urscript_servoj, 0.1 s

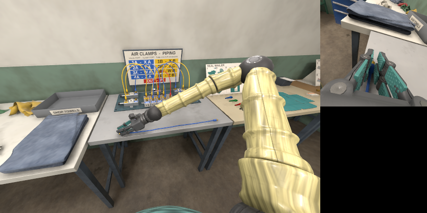R joints 121 40 46 125 26 -6 69, 627 49 31, 15 86 -48, 98 -18 -1, 13. Torso joints 444. Base. Head -18 34. Camera 134 -29 511, 78 -26 -57, -32 -95 0
servoj([2.1105, 0.7029, 0.8115, 2.1790, 0.4597, -0.1075, 1.2030])
rq_move(226)
set_torso([0.444])
set_base([0.000, 0.000, 0.0000])
set_head([-0.3205, 0.6010])

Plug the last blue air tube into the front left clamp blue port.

servoj([2.1854, 0.6538, 0.7733, 2.1494, 0.4837, -0.1464, 1.2427])
rq_move(255)
set_base([0.000, 0.000, -0.0002])
